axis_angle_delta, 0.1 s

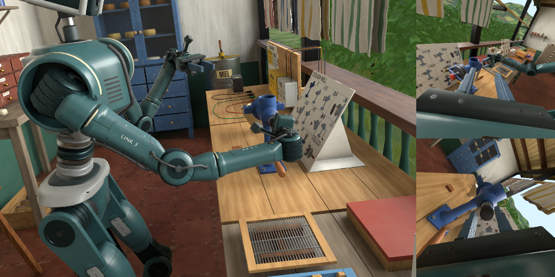R 573 53 196, -1 100 0, 26 1 97, 39. L 380 328 354, 59 -79 -15, -80 -60 0, 43. Base. Camera 390 -1061 560, -2 94 -33, 99 -1 -11

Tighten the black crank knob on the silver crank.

right position: 0.0 0.0 0.0; rotation: -0.30 0.95 0.04 0.2; gripper: 1.7
base: 0.0 0.0 0.0
